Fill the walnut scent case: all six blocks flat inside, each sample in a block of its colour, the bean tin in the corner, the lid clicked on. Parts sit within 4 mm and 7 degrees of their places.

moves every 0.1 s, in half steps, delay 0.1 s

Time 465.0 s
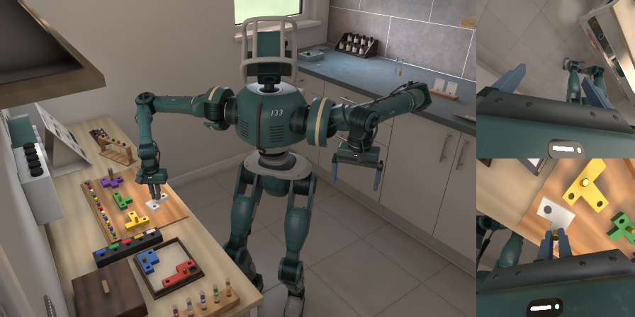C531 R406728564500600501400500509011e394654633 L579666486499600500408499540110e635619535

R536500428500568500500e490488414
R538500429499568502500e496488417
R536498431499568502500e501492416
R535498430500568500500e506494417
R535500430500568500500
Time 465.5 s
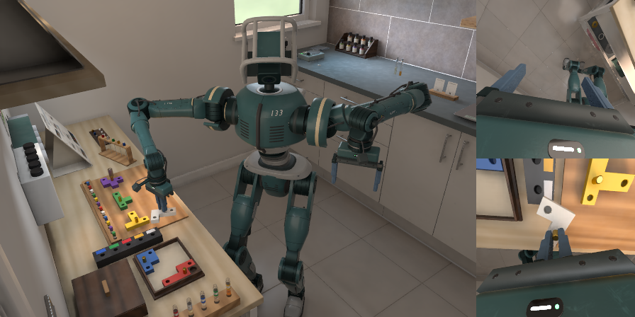C531 R417728543499600500429500571011e392652610 L579666486499600500408499540110e635619535

R536500431499568502500
R536500431499568502500
R535500430499568502500
R535500430499566502500
R535506435499562502500e528500434
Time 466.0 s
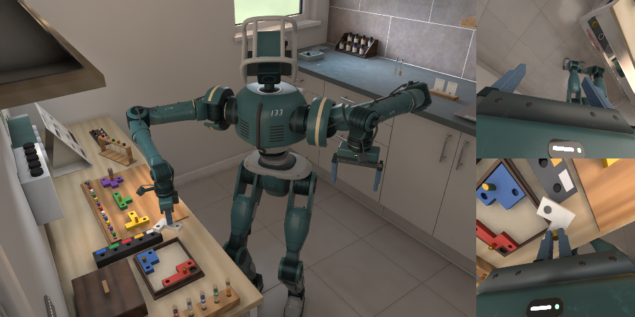C531 R427728523499600500485500599011e396652589 L579666486499600500408499540110e635619535

R531512440499558502500e530504436
R522528456500542500500e524514454
R514542475498526499500e516522472
R505542491e508522488
R501524496e505508491
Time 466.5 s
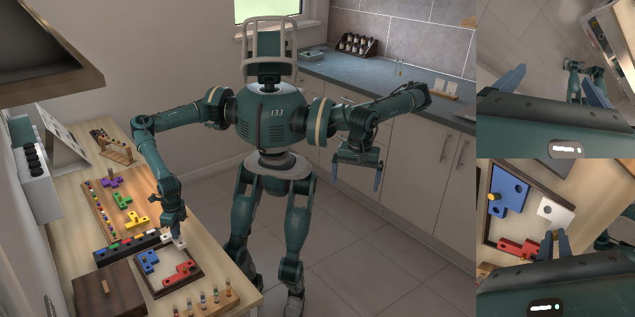C531 R434733511499600501527500596011e403655574 L579666486499600500408499540110e635619535

R500512500500500500500e501504498
hold
hold
hold
hold
